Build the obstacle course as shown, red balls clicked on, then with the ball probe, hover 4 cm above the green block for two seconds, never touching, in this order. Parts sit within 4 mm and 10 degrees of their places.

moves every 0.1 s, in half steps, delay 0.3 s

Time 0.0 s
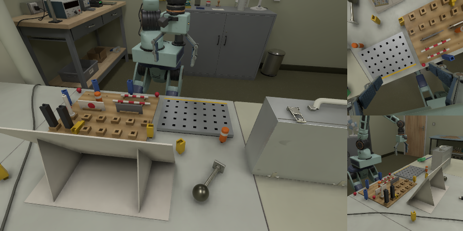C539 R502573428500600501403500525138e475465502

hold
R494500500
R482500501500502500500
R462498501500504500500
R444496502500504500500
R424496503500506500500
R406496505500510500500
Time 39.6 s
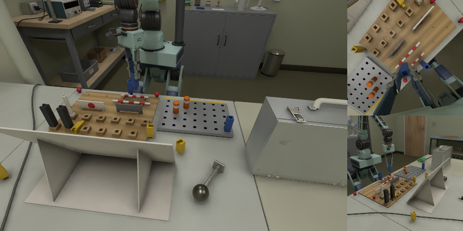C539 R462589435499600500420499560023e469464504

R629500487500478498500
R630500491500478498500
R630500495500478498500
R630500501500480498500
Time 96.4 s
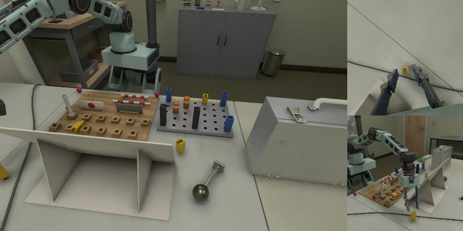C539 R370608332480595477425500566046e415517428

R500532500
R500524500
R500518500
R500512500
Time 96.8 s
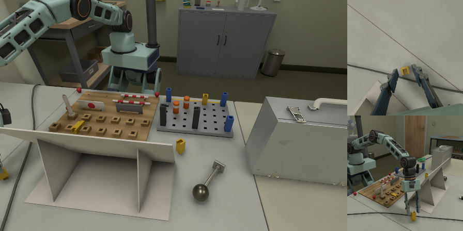C539 R370615332479595477426500567046e415522426

R500504498
hold
R500500500
R500500500500500500466
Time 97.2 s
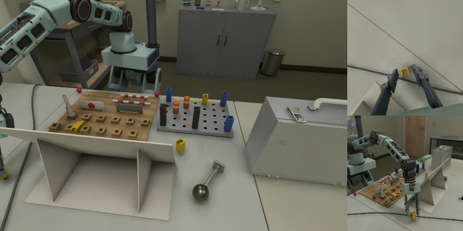C539 R370619332479595477426500567046e415524426

hold
R500500500
hold
hold
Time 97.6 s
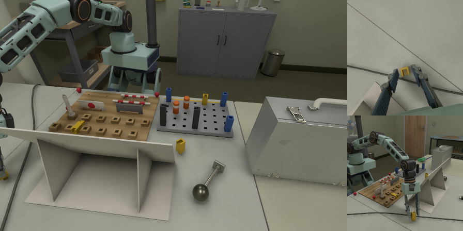C539 R370619332479595477426500567039e415524426

hold
hold
hold
R500488500
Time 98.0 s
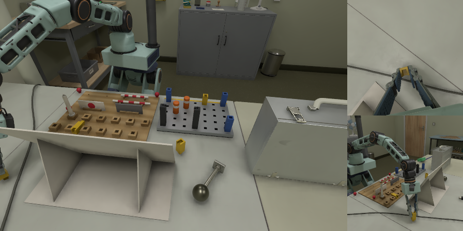C539 R370619332479595477426500567023e415524426

R500472500
R502446502
R509428507500498500500
R521406519500496500500
R538394529502494500500
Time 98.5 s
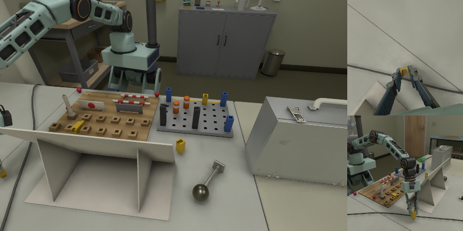C539 R370615332479595477426500567023e415522426

R559404546502492500500e550406549
R578420561502492500500
R593442574502492500500
R600464579502490500500
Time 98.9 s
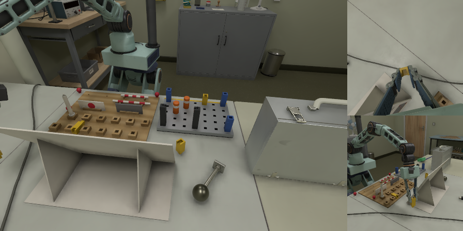C539 R375597335480595476424500565023e419508432

R604482581502488500500
R606492581502488500500
R608498577504490498500
R611502572504490498500
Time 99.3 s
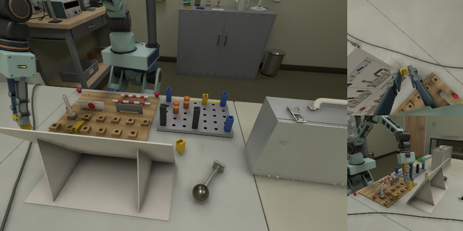C539 R397583352482595474419500559023e432487447

R617502568502488500500
R619502564502486500500
R620502558502486498500
R622502552502488498500
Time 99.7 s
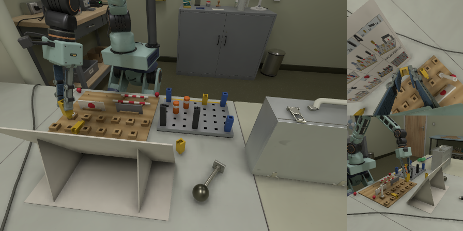C539 R420583369484595473414500552023e441476463

R626502549502488498500
R626500547502486500500
R627500543502486500500
R627500539500486498500
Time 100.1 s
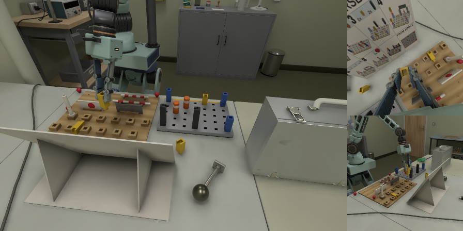C539 R446583381487595471410501543023e447471475

R629502535500486498500
R629500533502488498500
R630500531502488500500
R630502531500488500500
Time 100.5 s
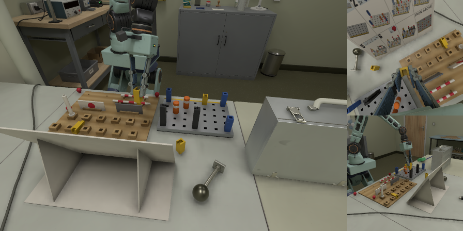C539 R470583389489595471406500535023e453470481

R630500529500488498500
R630500525500488498500
R630500523500488498500e560532500
R628504523500488498500
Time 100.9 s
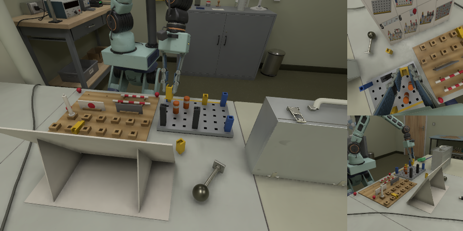C539 R502583397492595470403500525023e463473482

R612522518500490498500
R585546512500492498500
R548574505500492498500
R516592501498492498500
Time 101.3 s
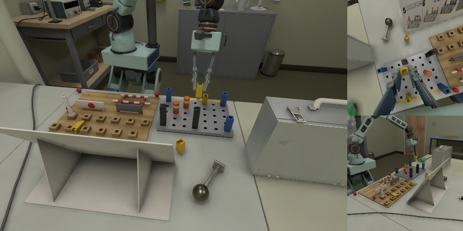C539 R530584402495595470401500517023e475480481

R498590498
R496574500500496498500
R498550500
R498534500
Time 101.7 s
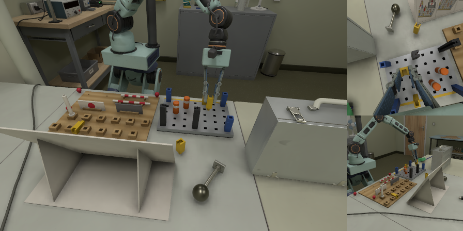C539 R538600403497595470401500512023e485488478

R500520500
R500510500
R500504500
hold
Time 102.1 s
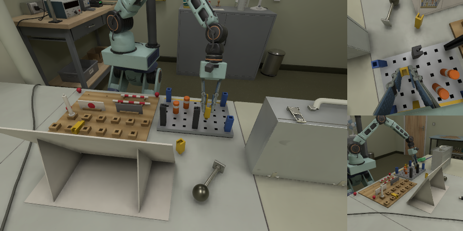C539 R538610403498595470401501510023e488493476

hold
hold
R498504500
R496508500
R496510498
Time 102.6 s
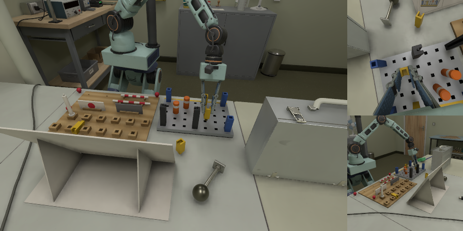C539 R538611403498595470401501510023e489493475

R498510498
R498512500
R500512502
R500512500
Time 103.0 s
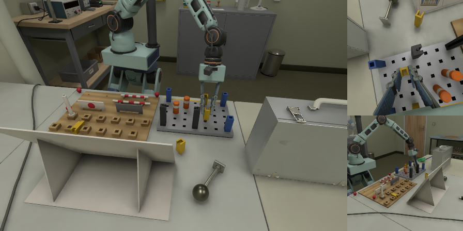C539 R538613403498595470401501510023e489494475

R500512498
R500510498
R500512498
R500512498
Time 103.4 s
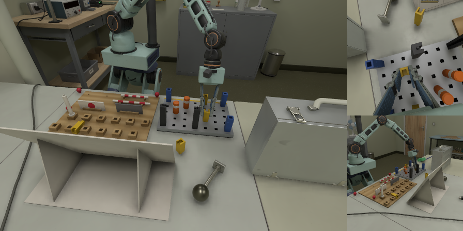C539 R538616403498595470401501510023e490495474

R500512498
R500514498
R500500498
hold
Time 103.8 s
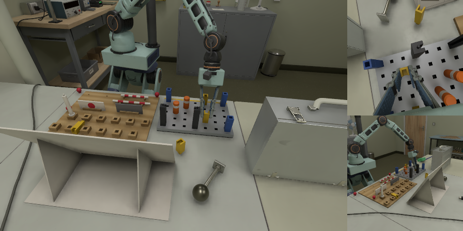C539 R538617403498595470401501510023e491496474

hold
hold
hold
hold
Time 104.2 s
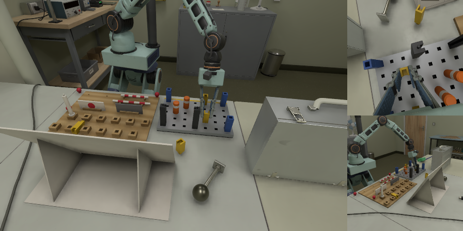C539 R538617403498595470401501510023e490496474

R500502498500500500514
R498502498500500500511
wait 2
R502492502
R500482502
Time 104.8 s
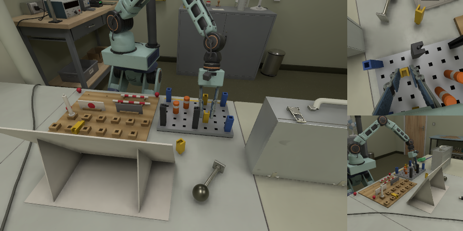C539 R537618403498595470401501510034e490496474

R496466502500498500500
R488450503500496500500
R467444508502490500500
R435450515504484502500
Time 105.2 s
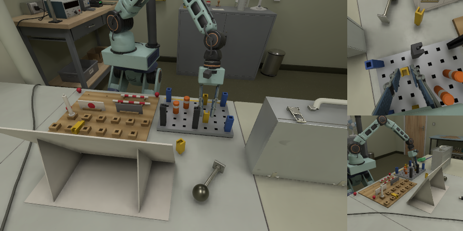C539 R537615403498595470401501510034e490495474

R411466520506480502500
R402478525506476502500
R396488525506472502500
R396494525506470502500
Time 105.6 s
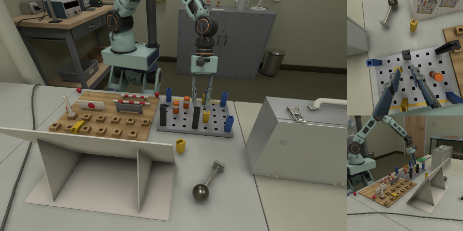C539 R527604405501596471400501501034e481485477

R396498525508468503503
R395500523508468503500
R395500517508466505512
R395500511508464505500
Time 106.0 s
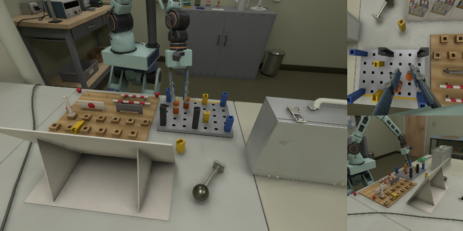C539 R508602410506597475402501483034e463474478

R396502505508464505521
R396502499508464505500
R395500493509464507519
R399500487507464508500
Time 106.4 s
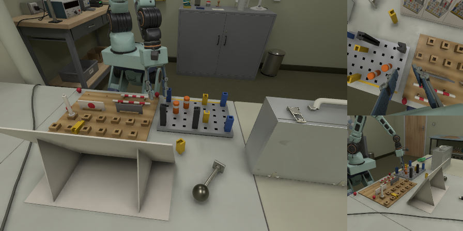C539 R482601415509598483411501455050e447469479

R400500481504464506506
R398500473505464508500
R397500467507464508500
R399502463505464508500
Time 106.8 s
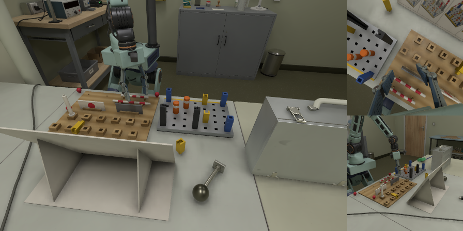C539 R460601413509599491426500433075e436468477

R401502459503466508500
R403502455503468510500
R404504453503470508500
R404508453503472508500
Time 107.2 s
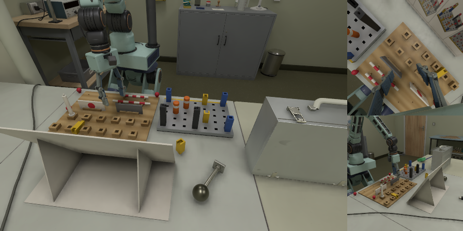C539 R439601405507600496447501416076e427470472

R411512456500476506500
R423518461500482506500
R436524468500486504500
R454530477500490504500
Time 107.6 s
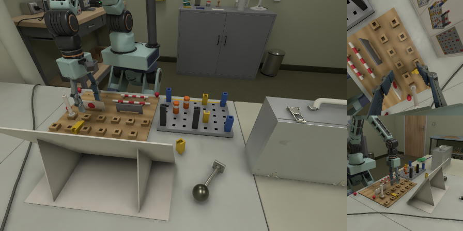C539 R420602396503600500464501407076e419475464

R473530486498494504500
R489524493498496502500
R498518498
R500512500
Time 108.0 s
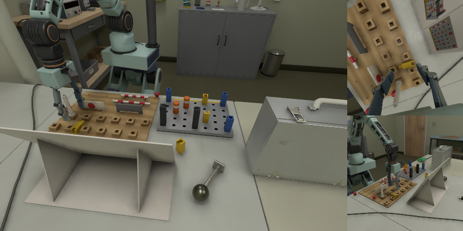C539 R406608389500600501476501403076e413481457

R502508500
hold
R500500500
hold
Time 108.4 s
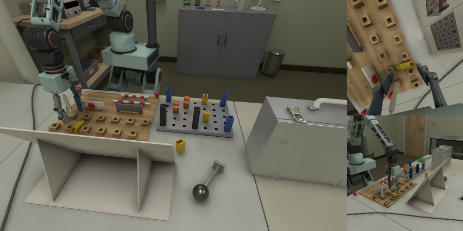C539 R405612389500600500477500403076e412483454

hold
R500498500500504500500
R500496500500510500500
R500492502500518500500
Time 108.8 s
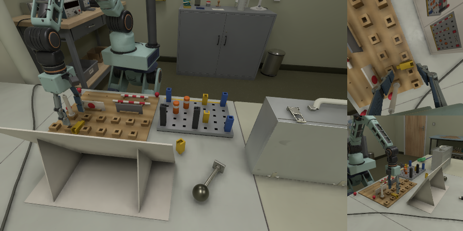C539 R405612389500600500477500403076e412483454

R500490502500526500500
R502490504500536500500
R502490506500542500496
R503492508500548500500
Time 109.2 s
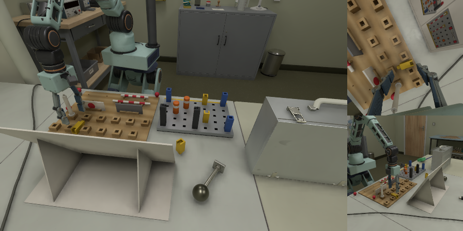C539 R405611389500600500468500405076e413483455

R503494510500550500479
R503498510500550500500
R503498510498550498473
R503502510500550498500e522496502
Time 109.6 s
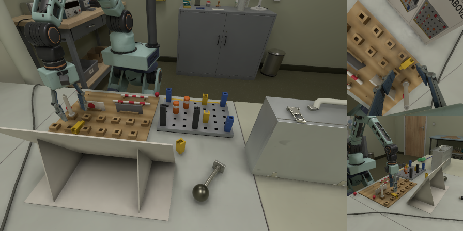C539 R405609390500600500438500421070e416481456

R503504510500552500489e524498498
R505508508500550500500
R500508506500550500500
R500510504500550500500
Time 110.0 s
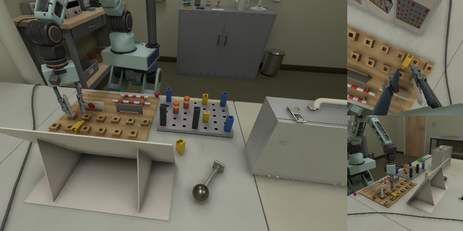C539 R406609392500600500414500450037e420480457

R502512504500548500500
R500512504500544500500
R500510502500538500500
R502508500500530500500
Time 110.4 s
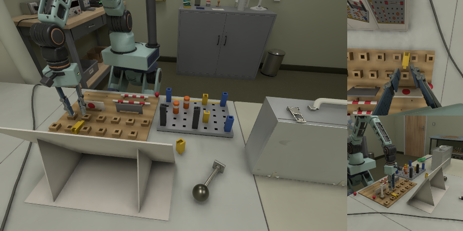C539 R406611393500600500401500486035e423480456

R500508500500524500500
R498506500500518500500
R500504500500512500500
R502504500500508500500
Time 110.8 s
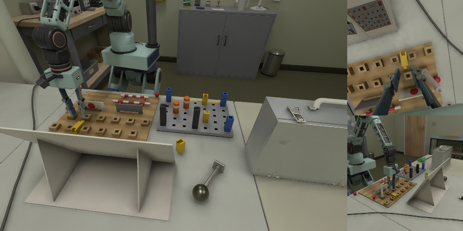C539 R407613394500600500401500512035e425481454

R500504500500506500500
hold
hold
hold
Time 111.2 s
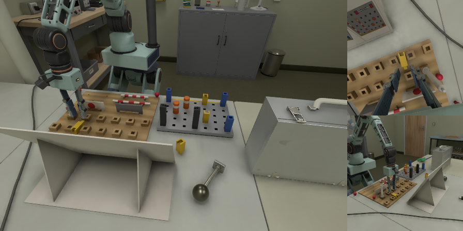C539 R407614394500600500402500521035e426482454

R500506500
R500512500
R500520500
R500524500
R500524500
